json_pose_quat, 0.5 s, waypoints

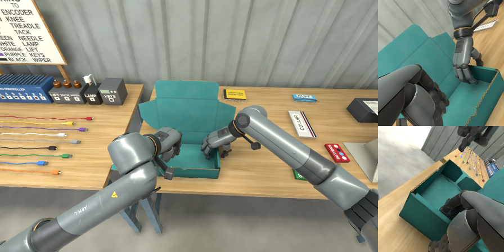R 534 -107 43, 0 -1 -100, 1 100 -1, 42, tips 16 17 123, 26 76 125, 6 75 124, -15 76 121. L 471 45 154, 19 -9 -98, -87 44 -22, 0, tips 24 -43 81, 23 -47 124, 6 -44 75, -13 -40 67. Base. Head 0 46. Camera 131 0 627, 69 0 -72, 0 -100 0
{"right": {"position": [0.534, -0.107, 0.043], "rotation": [0.002, 0.003, 1.000, -0.003], "gripper": 0.042, "thumb": [0.016, 0.017, 0.123], "index": [0.026, 0.076, 0.125], "middle": [0.006, 0.075, 0.124], "ring": [-0.015, 0.076, 0.121]}, "left": {"position": [0.471, 0.045, 0.154], "rotation": [0.059, -0.519, 0.848, -0.091], "gripper": 0.000, "thumb": [0.024, -0.043, 0.081], "index": [0.023, -0.047, 0.124], "middle": [0.006, -0.044, 0.075], "ring": [-0.013, -0.040, 0.067]}, "base": [0.000, 0.000, 0.000], "head": [-0.001, 0.802]}

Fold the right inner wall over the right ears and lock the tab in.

{"right": {"position": [0.539, -0.111, 0.094], "rotation": [0.001, 0.026, 0.999, 0.023], "middle": [0.006, 0.076, 0.124]}, "left": {"thumb": [0.024, -0.044, 0.080], "index": [0.023, -0.048, 0.124]}}
